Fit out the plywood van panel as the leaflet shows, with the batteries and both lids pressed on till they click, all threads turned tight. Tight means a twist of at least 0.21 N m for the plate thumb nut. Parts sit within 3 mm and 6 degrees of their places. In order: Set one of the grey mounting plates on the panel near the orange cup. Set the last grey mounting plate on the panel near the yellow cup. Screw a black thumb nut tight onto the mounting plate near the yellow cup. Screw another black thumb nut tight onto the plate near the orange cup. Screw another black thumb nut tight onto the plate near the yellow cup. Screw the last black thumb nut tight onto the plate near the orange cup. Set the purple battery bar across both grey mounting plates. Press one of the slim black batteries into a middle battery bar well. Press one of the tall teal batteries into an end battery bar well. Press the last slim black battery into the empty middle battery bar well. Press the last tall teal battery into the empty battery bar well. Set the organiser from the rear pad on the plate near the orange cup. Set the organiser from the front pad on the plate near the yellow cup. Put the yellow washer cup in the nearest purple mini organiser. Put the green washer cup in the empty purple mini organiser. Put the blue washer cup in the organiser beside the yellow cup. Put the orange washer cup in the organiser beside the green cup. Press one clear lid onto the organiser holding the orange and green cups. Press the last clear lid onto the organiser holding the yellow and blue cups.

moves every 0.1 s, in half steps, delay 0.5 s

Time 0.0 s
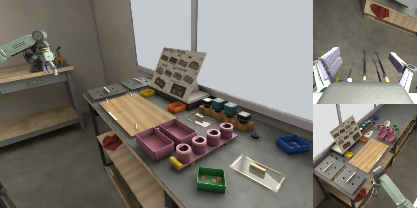C524 R317573557500600500577500436120e238544528

hold
B502499499
B509496496
B518493493
B526489490
B534486486
B542482483
B547480480
B552478478
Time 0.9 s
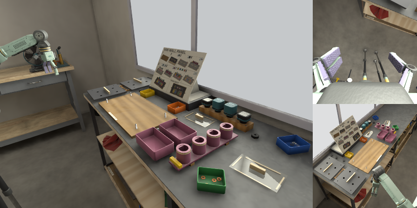C524 R322573558500600500576500435120e242544530

B557476477
B561473475
B562473474
B562473474
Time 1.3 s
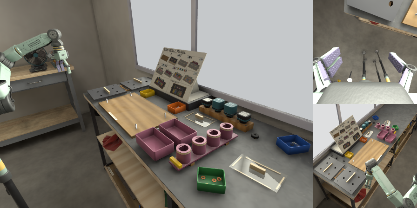C524 R346573562500600500573500432120e265544538

B563473474
B562473475
B559474476
B555476477
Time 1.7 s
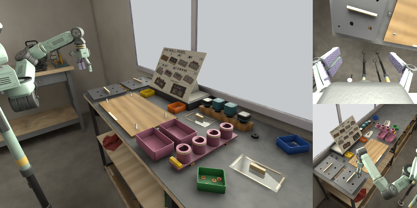C524 R382573567500600500568500426120e300544549

B550478479
B543482482
B537485484
B529488488
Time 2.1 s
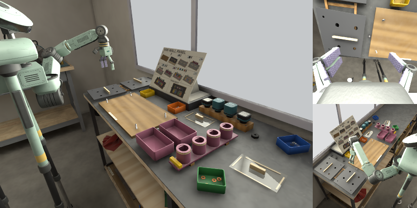C524 R420573568500600500562500421120e336544557

B521491492
B513494495
hold
hold
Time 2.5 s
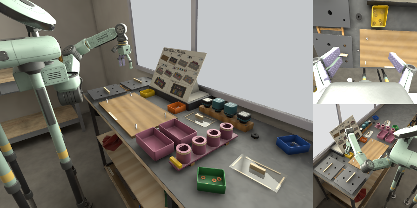C524 R448573567500600500557500418120e364544561

hold
hold
hold
hold
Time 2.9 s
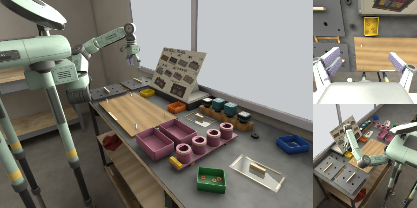C524 R457573567500600500556500417120e373544561

R500502504500496500460
R497514529500480500460
R497528558500462500460
R495538576500450500460
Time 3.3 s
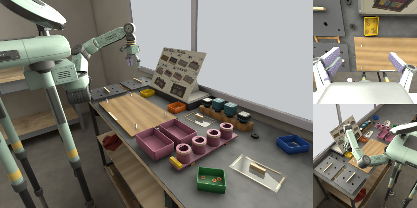C524 R456573567500600500556500417120e372544561

R495540585500444500460
R496540587500444500460
R496542587502442499460
R495542589502440499460
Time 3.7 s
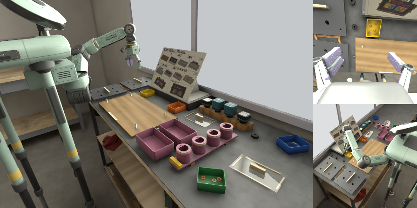C524 R456576573500600500567500426110e372545562

R495540589502442499466
R495540589502442499500
R496542588502440499500
R496540587502442499500
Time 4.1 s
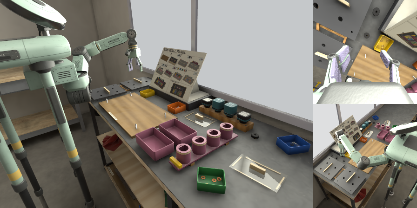C524 R455585592500600499592500461074e373548563

R496540587503442501500
R496538582503446501500
R497534575502450499500
R497530560502460499500
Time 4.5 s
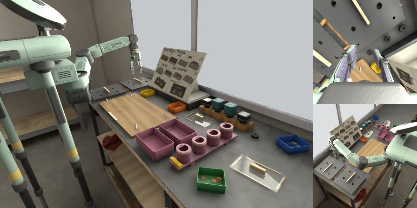C524 R453594611500600499600500504040e377551566

R498524540502472499500
R500514520503486501500
R501504506
hold
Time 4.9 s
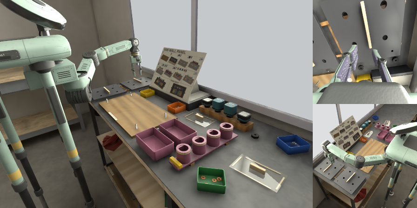C524 R452602629500600499590500544040e387556568

hold
hold
R501518502
R501536502
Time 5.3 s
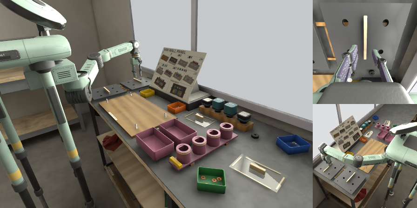C524 R452605634500600500583500555040e391559569

R501544502
R500540500
R500534500
R500530500
R500516500
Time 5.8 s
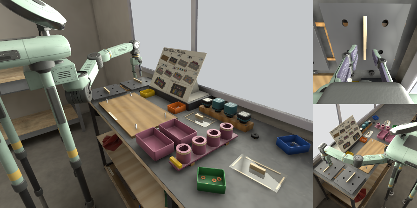C524 R452609634500600500583500555040e390560570

R500506500
hold
R500500500499500498460
hold
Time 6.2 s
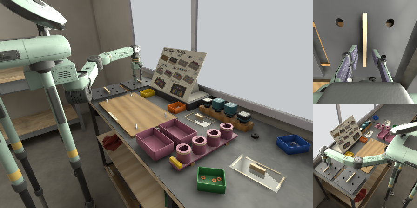C524 R452617634500600500583500555040e389564570

R500500500500500500500
hold
hold
hold
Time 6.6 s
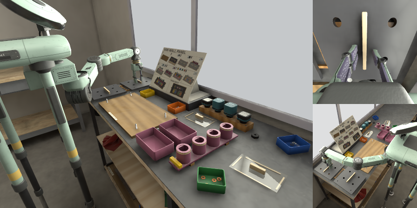C524 R452618634500600500583500555040e388564570

hold
hold
hold
hold
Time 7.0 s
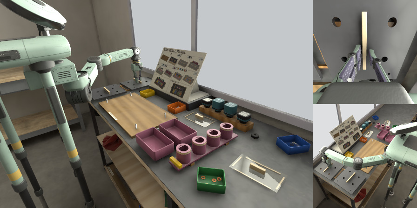C524 R452618634500600500583500555012e388564570

hold
hold
R499464498
R494428492
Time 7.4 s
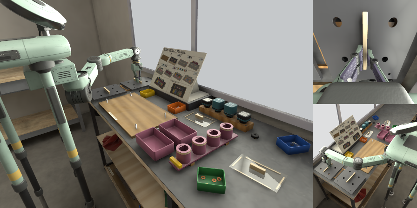C524 R452618634500600500583500555010e388564570

R475406467
R453410440e425440478
R440426415e397442468
R438448396e390454462
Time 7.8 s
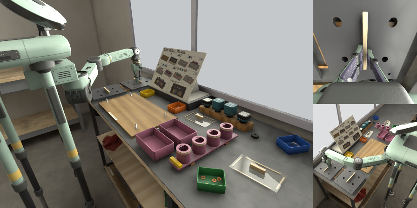C524 R452616634500600500583500555010e388563570

R446464384
R457472379e412492466
R471478375e430504473
R484488370e443502474
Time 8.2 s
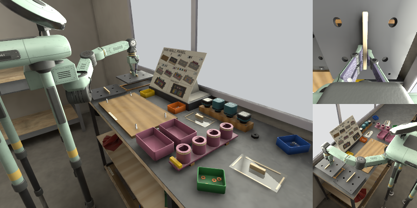C524 R442596620500600501583499555010e374552565

R498496368e462514488
R511502369e480516498
R526506372e499498498
R535506374e514482498
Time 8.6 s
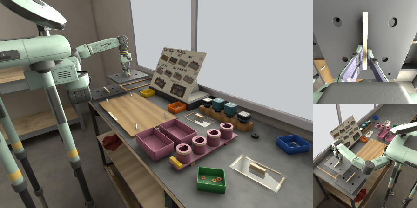C524 R434592597500600501583499555010e354548557

R543510373e533488512
R551512376e554504529
R556514381e569498529
R557514380e588506534
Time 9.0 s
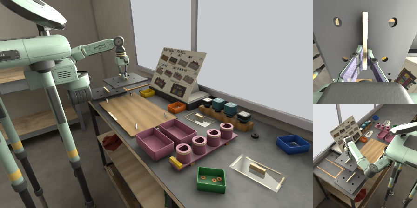C524 R436592569500600501583499555010e349549555

R558514382e600500529
R559516383e616506527
R556516382e627512522
R555516379e637512511
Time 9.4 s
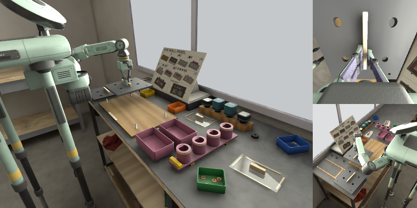C524 R447595542500600501583500555010e360547559

R551514380e643518500
R545514381e637510485
R536514391e625512477
R524514409e605516475
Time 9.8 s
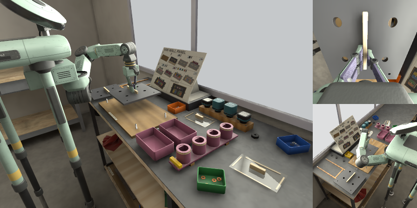C524 R460599517500600501583500555010e384547565

R515520433e571512478
R509524455
R504514479
hold
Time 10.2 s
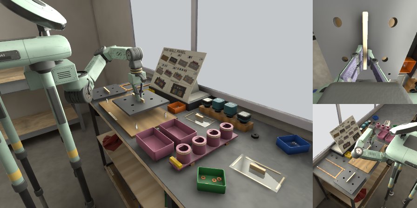C524 R470602492500600501583500555010e414549562

R500498500
hold
hold
R500502500
